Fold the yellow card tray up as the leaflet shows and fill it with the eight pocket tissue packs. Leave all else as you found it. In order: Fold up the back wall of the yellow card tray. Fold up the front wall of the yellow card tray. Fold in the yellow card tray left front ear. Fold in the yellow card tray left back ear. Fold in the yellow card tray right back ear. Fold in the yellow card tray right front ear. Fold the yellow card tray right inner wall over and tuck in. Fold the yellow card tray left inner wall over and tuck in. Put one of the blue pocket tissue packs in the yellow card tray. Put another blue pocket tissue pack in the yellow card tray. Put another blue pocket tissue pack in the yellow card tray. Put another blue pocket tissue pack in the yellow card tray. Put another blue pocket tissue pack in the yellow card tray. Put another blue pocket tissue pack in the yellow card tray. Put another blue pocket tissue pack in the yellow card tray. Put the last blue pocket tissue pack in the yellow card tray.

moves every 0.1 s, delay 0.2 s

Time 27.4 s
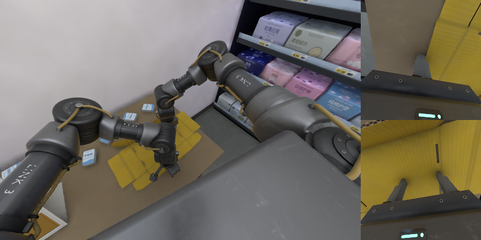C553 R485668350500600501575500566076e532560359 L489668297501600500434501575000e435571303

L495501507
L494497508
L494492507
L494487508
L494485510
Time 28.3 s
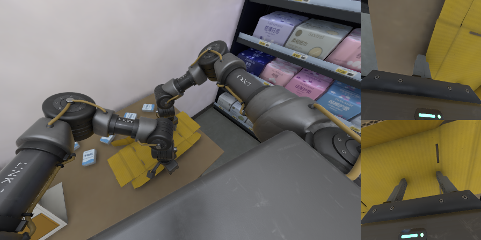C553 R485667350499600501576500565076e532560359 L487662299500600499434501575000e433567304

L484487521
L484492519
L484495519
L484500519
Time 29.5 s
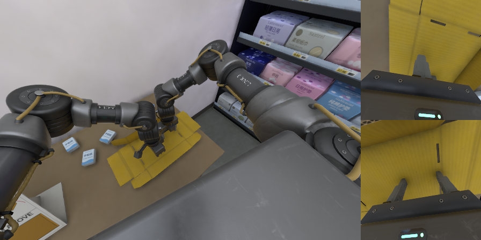C554 R485667350499600501576500565076e533560359 L472660317500600500434500575000e422560302

L498508504
L499506502
L499504502
hold
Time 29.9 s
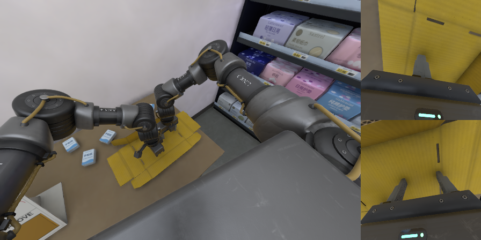C554 R485667350499600501576500565076e533560359 L471664319500600501434500575000e421563302

L500500501
L501494499
L504487496
L508481491
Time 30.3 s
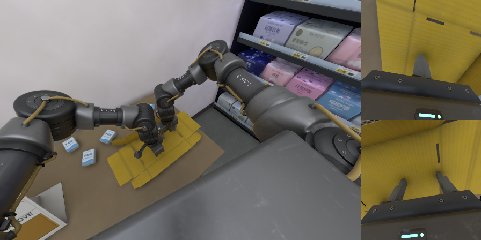C554 R485667350499600501576500565076e533560359 L470664319500600501434500575000e421564302

L513479487
L516482483
L517488481
L512495481
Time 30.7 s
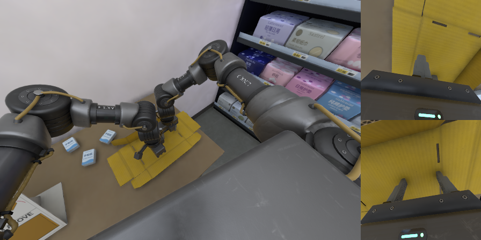C554 R485667350499600501576500565076e533560359 L473658315500600501434499575000e422560302

L505500480
L499504473e497503499
L494507465e493506498
L485510460e488510496
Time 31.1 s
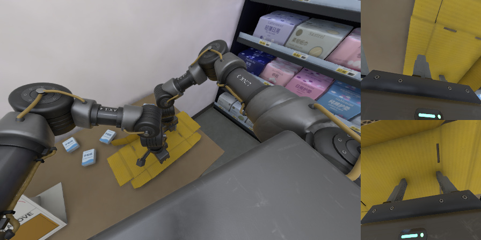C554 R485667350499600501576500565076e532560359 L478655308500600501434499575000e424559303

L476513458e479514494
L471513462e476512493
L471513466
L478510475
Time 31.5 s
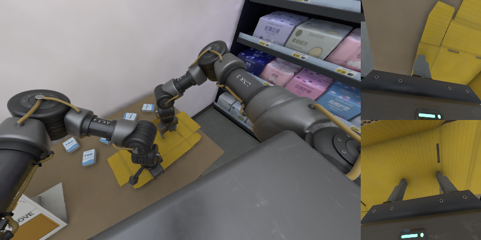C554 R485667350499600501576500565076e532560359 L472659292500600501434499575000e419563301

L484508482
L492504491
hold
hold
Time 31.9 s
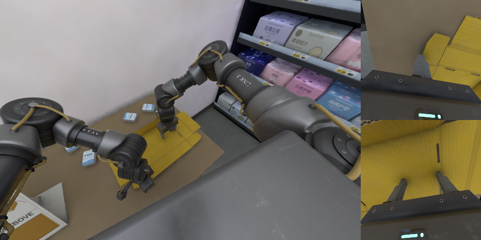C554 R485667350499600501576500565076e533560359 L464663282500600501434499575000e412567299

L500501502
hold
L500497502
L501491503
L508488507
L519490513500501500500
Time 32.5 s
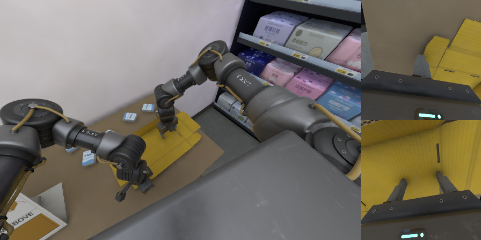C554 R485667350499600501576500565076e533560359 L464663281500600501434499575000e412568298

L533494521
L543498527499502500500
L547501529
L546505528e543500507
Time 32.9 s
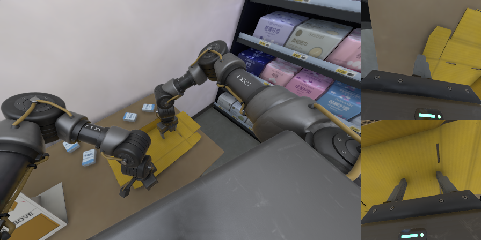C554 R485667350499600501576500565076e533560359 L470659285500600501435499576000e417564301

L535512522500501500500e534505504
L521521515
L508525508
L500523505
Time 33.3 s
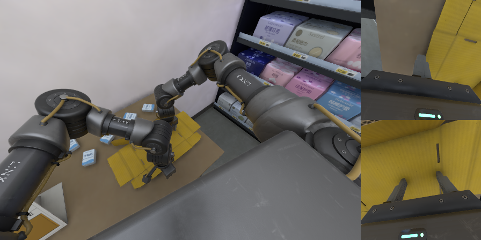C554 R485667350499600501576500565076e532560359 L486660295500600500436500577000e433565303

L496515505
L494508508
L493504509
hold
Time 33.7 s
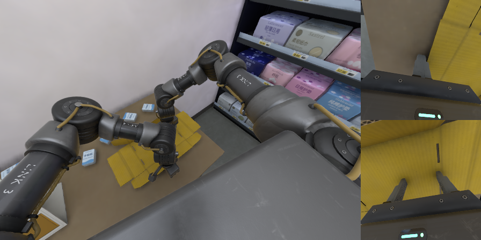C554 R485667350499600501576500565076e533560359 L488668297500600500436500577000e435570303

L494504508
hold
hold
L495501507
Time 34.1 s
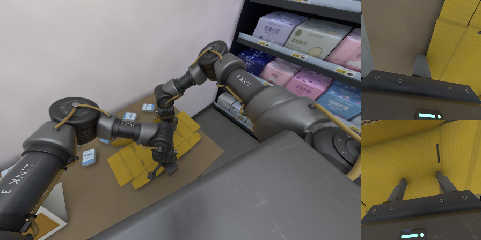C553 R485667350499600501575500566076e532560359 L487668298501600499437501578000e433570303

L495497507
L494492507
L494487508
L493485510
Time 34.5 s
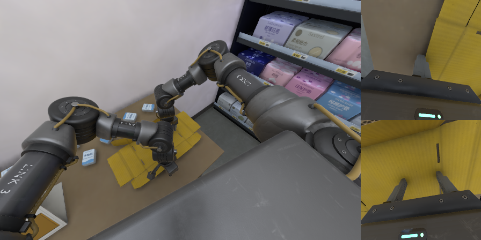C553 R485667350499600501576500565076e532560359 L487667299500600499437501577000e433570303

L492483512
L490482515
L488482517
L485484520
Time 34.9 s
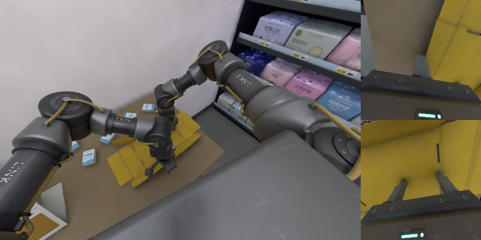C553 R485667350499600501576500565076e532560359 L486662300500600499436501577000e431566304

L483486523
L482491525
L481496525e488489499
L482501525
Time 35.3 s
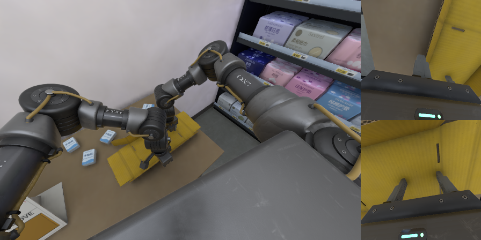C553 R485667350499600501576500565076e532560359 L481655306500600499436501577000e427561304

L481505524
L483509522501500500500
L484513520
L487516517
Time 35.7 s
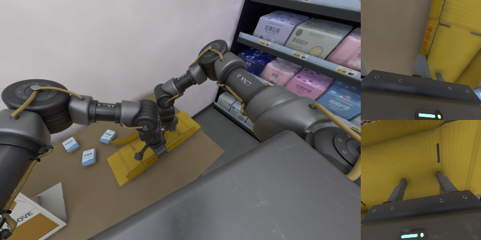C553 R485667350499600501576500565076e532559359 L475654313500600499437500577000e423557303

L489517515
L491517512
L493517510
L494516509
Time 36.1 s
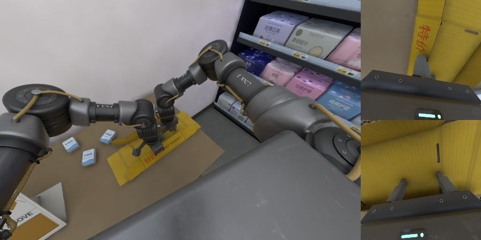C553 R485667350499600501576500565076e533560359 L471659318500600500437500577000e421560302

L494516508
L495515507
hold
hold
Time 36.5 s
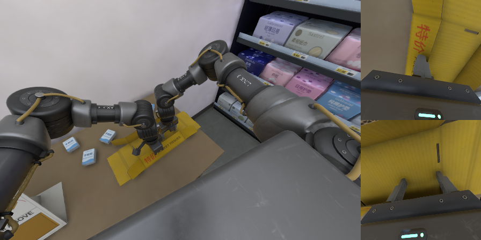C553 R485667350499600501576500565076e532560360 L470661320500600500437500577000e420562303

hold
L499500502
L502493499
L507485493
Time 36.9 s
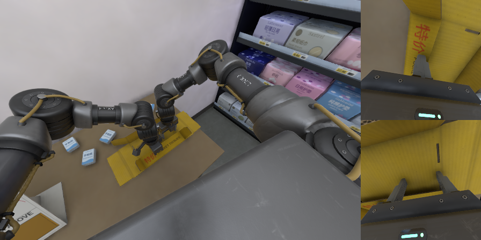C553 R485667350499600501576500565076e532560359 L469663320500600500437500577000e420563302

L511481487e504485502
L516483482
L517488480
L512495480
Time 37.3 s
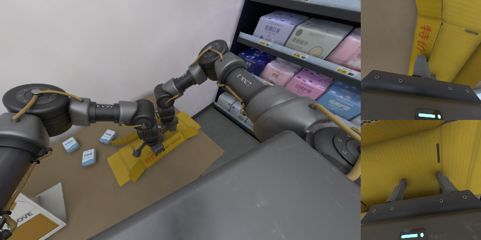C554 R485667350500600501576500565076e533560359 L472657316500600501436499577000e421560302

L504500480
L497505473
L492507465
L483510460
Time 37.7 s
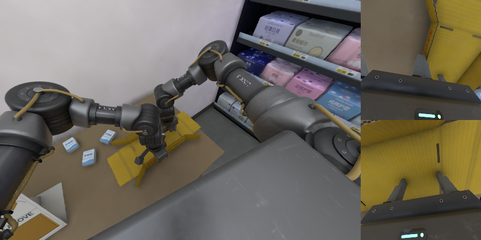C554 R485667349500600501576500565076e532560359 L476655309500600501436499577000e423558303

L475513460e478512493
L470514463e475510492
L471513467
L477511475
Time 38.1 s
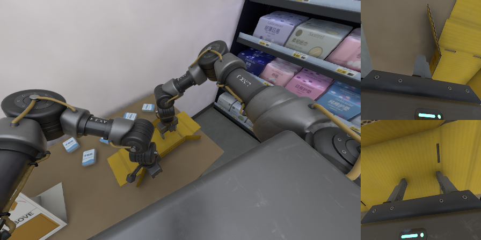C554 R485668350500600501576500565076e532560359 L470659293500600501436499577000e417563301

L484508483
L491505492
L496502498
hold
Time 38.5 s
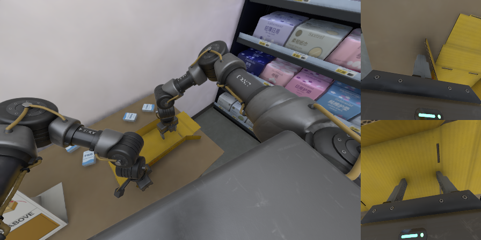C554 R485668350500600501576500565076e533560359 L462663284500600501436499577000e410566298

hold
L481500507
L463498514
L452497524500501500500
L457496532
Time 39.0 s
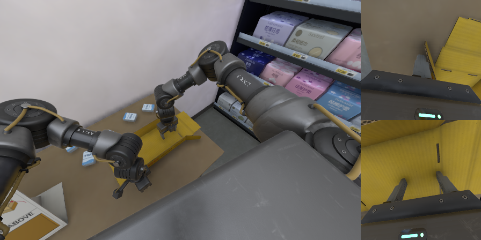C554 R485668350499600501576500565076e532560359 L460663284500600501437499577000e407567297

L474496539
L491495544e497487500
L511496543e516489511
L523497540
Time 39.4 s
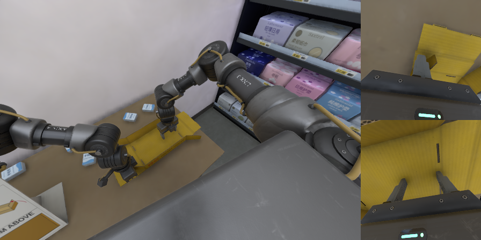C553 R486668350500600501576500565076e533560359 L445661294500600501437499578000e392562290

L531500531
L533502523
L533504511
L530505503
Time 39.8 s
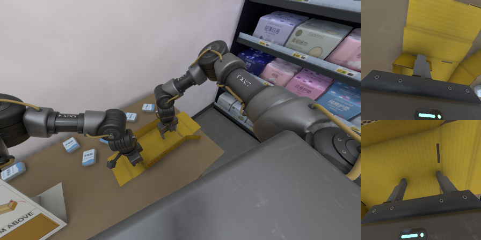C554 R485667350500600501576500565076e533560359 L449660307500600501437499578000e401559295

L524506497
L517505495
L509504496
L502502499
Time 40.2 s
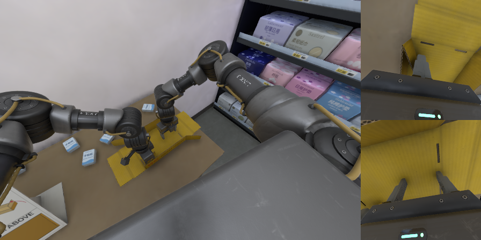C554 R485667350500600501576500565076e532560359 L462661310500600501437499578000e411562299

L489500503
L476499505
L465497500e469492489
L459496493e465490486
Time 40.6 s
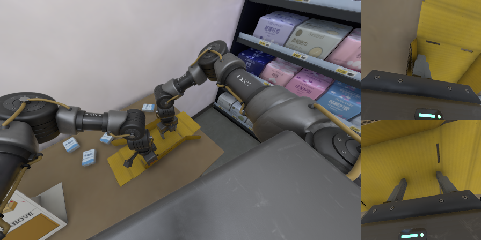C554 R485667350500600501576500565076e532560359 L463662309500600501437499578000e411563299

L455496488e460489482
L452497488
L447498495
L443499505
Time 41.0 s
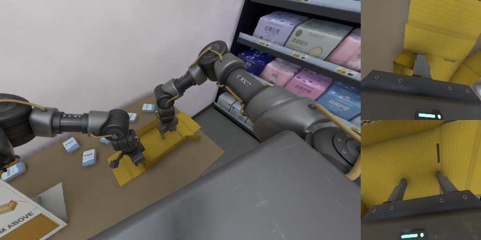C554 R485668350500600501576500565076e533560359 L449660307500600501437499578000e399560294

L441500516
L441500524
L445500532e482492486
L449501538e491493492
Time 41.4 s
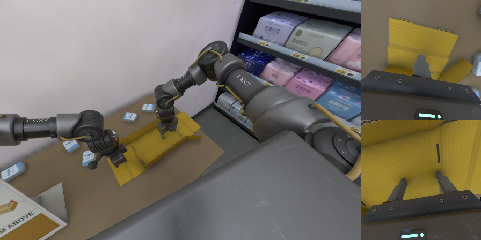C553 R485668350500600501576500565076e533560359 L429660307500600501437499578000e383557284

L455501543e501495502
L462500545
L474500545
L487501542
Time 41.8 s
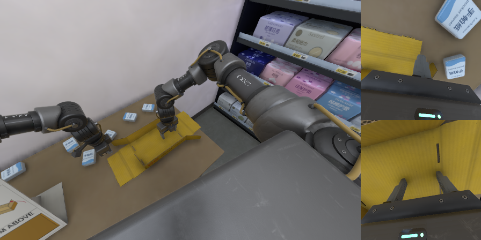C554 R485667350500600501576500565076e533560359 L409659319500600500437500578000e378555280

L509506533
L526510521
L537510498
L538506477e500501500
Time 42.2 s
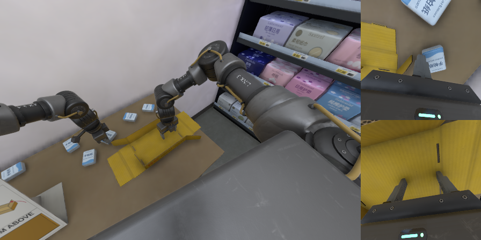C554 R486667350500600501576500565076e533560359 L402659333500600501437500578000e386556286

L534501461
L531498458
L533496468
L538496484
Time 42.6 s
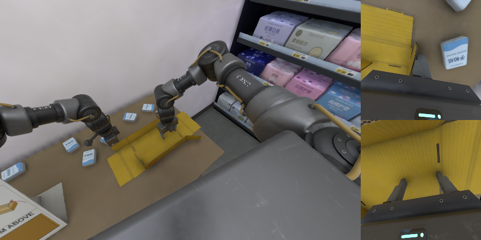C554 R485668350500600501576500565076e532560359 L417662328499600501437499578000e387558287

L543497502
L542498516e535499522
L537500525e538500522
L527502530
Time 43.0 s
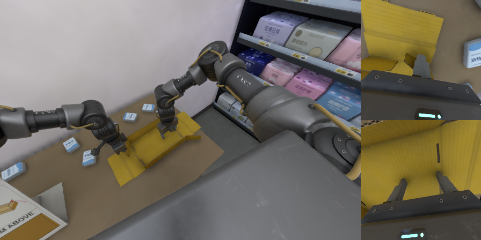C553 R486668350500600501576500565076e533560359 L428660320500600501437499578000e390558289

L517505531
L507505531
L500505527
L497505520
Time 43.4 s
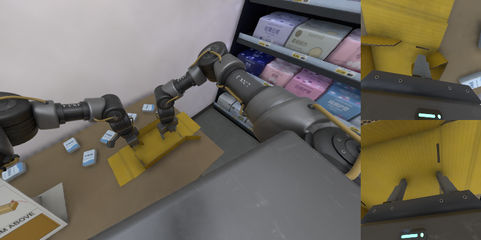C554 R485668350500600501576500565076e532561359 L441661330500600500437499578000e402560296

L497504512
L497502504
L498500491
L498499478
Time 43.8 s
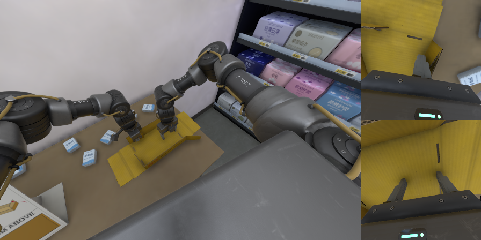C554 R485668350500600501576500565076e532561359 L441662337500600501437499578000e407561298

L491498469
L483497464
L476497461e464492482
L476497462
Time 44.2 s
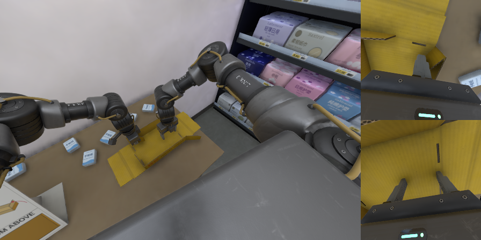C554 R485668350500600501576500565076e532561359 L440662330500600501437499578000e402561296

L483498474
L492500488
hold
hold
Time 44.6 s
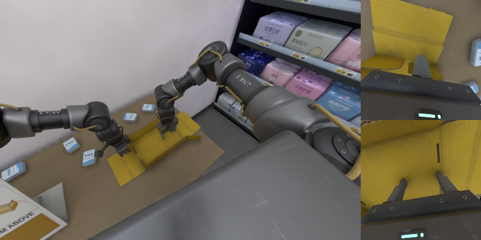C554 R485668350500600501576500565076e533560359 L433660317500600501437499578000e389558289

hold
R503505498499499500460 L502493502499507500540
R503494498499499500460 L506484503499515500540
R502476499499499500460 L510475504500525500540
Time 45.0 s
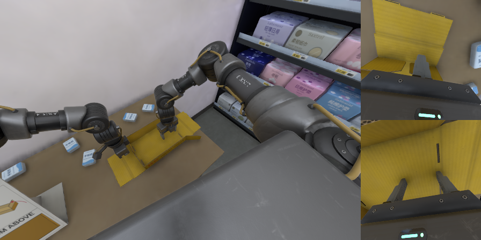C554 R485668349500600501576500565076e532560359 L432660316500600501437499578000e389558288

R501457501500499500460 L514471503500531500540
R500450503500499500460 L517476503500535500540
R499457507500500499465 L519485504500536500536
R496472523 L519495507500536500500e521489511
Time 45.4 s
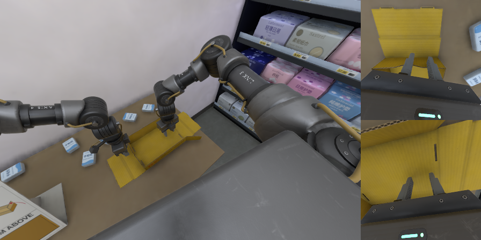C554 R486660348500600500575500566035e535554358 L435652316500600501461499592040e391551288

R493487539e498487499 L520499510500536500500e522490511
R490496552 L520501511499536500500e525492512
R489499557 L521500510499536500500
R489500559 L520500509500536500500
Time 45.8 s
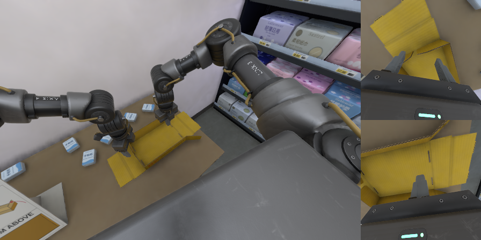C554 R485648356500600500575500566000e536545359 L442648319500600501507499600076e398545293

R490501558 L520501507500536500500
R490504552 L519506508501534500500
R492510543501500501500e477522493 L517513507500531500500
R495524527e481531494 L512524505500522500500
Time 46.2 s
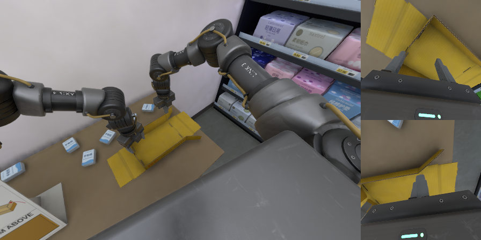C554 R481647378501600499575500566000e530546357 L450648322500600500551500586076e406543297

R497536513e486534493 L505533502500513500500
R499539503e488532494 L501538500500506500500
R499530500e492524496 L499536500501503500500
R499516500e497514497 L500529500501502500500
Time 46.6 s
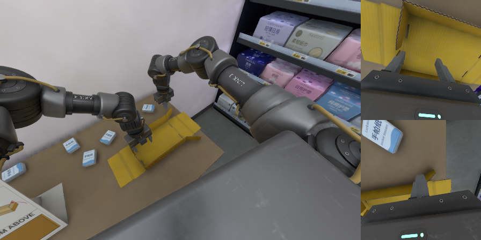C554 R479655389500600500575501566000e522557354 L455656324500600500575500566076e413549299

Re500508499 L500522499
L500515500e498517498
L500513500500500500500e496518497
hold
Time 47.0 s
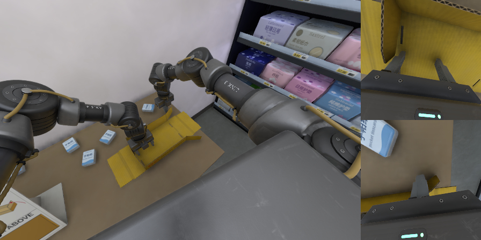C554 R479662390500600500575500566000e520563353 L455667324500600500578500563076e415557300

hold
hold
hold
hold
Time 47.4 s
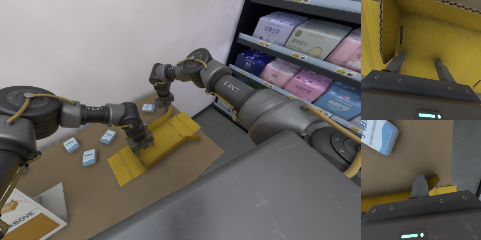C553 R479663390500600500575500566000e520564354 L454668325500600501578500563076e414560301

hold
hold
R499502503
R499502504
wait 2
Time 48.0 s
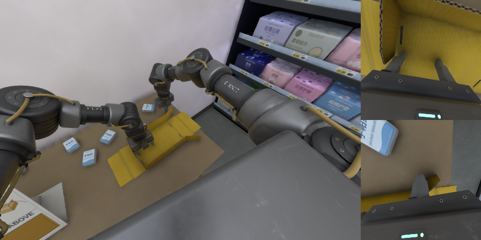C553 R478663390500600500575500566000e520564354 L454668325500600501578500563076e414560300

hold
R517501495499502500500
R534500487499503500500
R546498479500503500500
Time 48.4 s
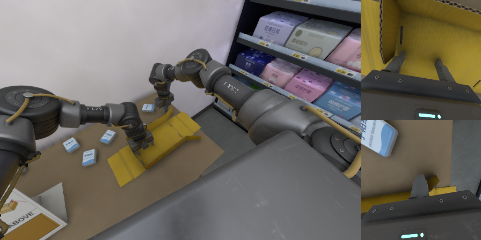C553 R478663391500600500575500566000e519564354 L454668325500600501578500563076e414560300

R542497471
R526496464
R508496459
R489497459
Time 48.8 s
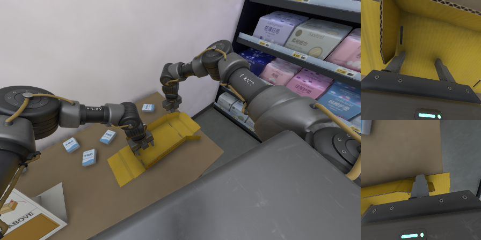C554 R492662383500600501577500564000e538559360 L454668325500600501578500563076e413560300

R477498464
R469501472
R466503480
R466505490
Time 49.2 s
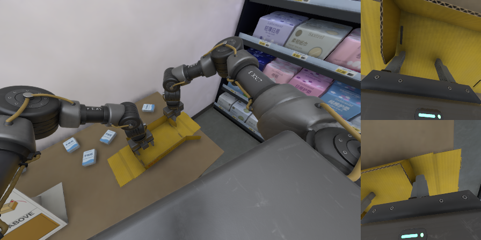C553 R491660368499600501577500564000e542558361 L454668325500600501578500563076e413560300

R469506499
R475506506
R482506508
R490506507
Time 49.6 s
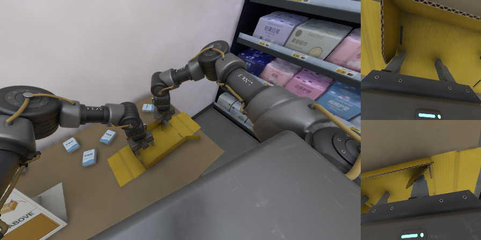C553 R479661362500600500577500564000e531560359 L454668325500600501578500563076e414560300

R497506505
R510505500e509497503
R523503498
R537501504
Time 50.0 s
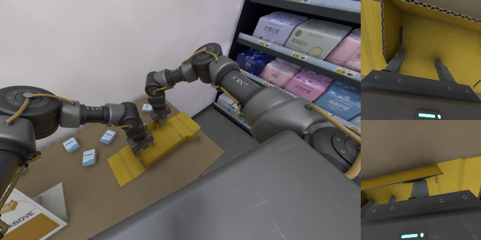C553 R475661364499600501577500563000e526561357 L454668325500600501578500563076e414560301

R543500514
R547499519
R549499518 L500513499
R553499510
